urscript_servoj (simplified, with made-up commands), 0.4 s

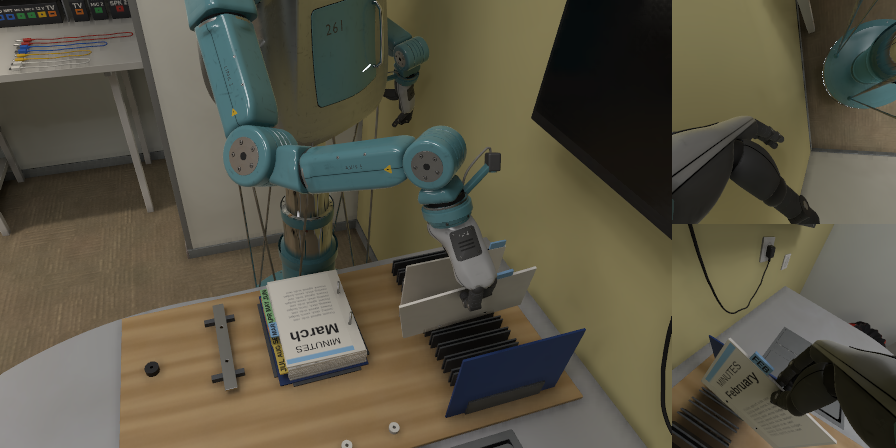R joints 40 23 -19 83 21 -88 54, 571 -271 1028, -5 33 -94, 80 -55 -23, 0, tips 15 39 124, 21 53 125, 4 53 125. L joints -46 22 -3 134 1 -103 24, 15 318 888, -80 14 -59, -60 -29 74, 96, tips 15 12 123, 21 -106 124, 4 -106 125. Torso joints 455. Base. Camera 728 -795 1592, -47 59 -66, 77 63 2
right: servoj([0.6922, 0.3954, -0.3323, 1.4487, 0.3706, -1.5335, 0.9500])
right: rq_move(255)
right: set_thumb([0.015, 0.039, 0.124])
right: set_index([0.021, 0.053, 0.125])
right: set_middle([0.004, 0.053, 0.125])
left: servoj([-0.8020, 0.3856, -0.0604, 2.3304, 0.0132, -1.8044, 0.4144])
left: rq_move(0)
left: set_thumb([0.015, 0.012, 0.123])
left: set_index([0.021, -0.106, 0.124])
left: set_middle([0.004, -0.106, 0.125])
set_torso([0.455])
set_base([0.000, 0.000, 0.0000])

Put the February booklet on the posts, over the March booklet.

right: servoj([0.5202, 0.5348, 0.0238, 1.5282, 0.6795, -1.6057, 0.9756])
right: set_thumb([0.016, 0.054, 0.118])
right: set_index([0.020, 0.045, 0.122])
right: set_middle([0.004, 0.048, 0.123])
set_base([0.000, 0.000, 0.0001])
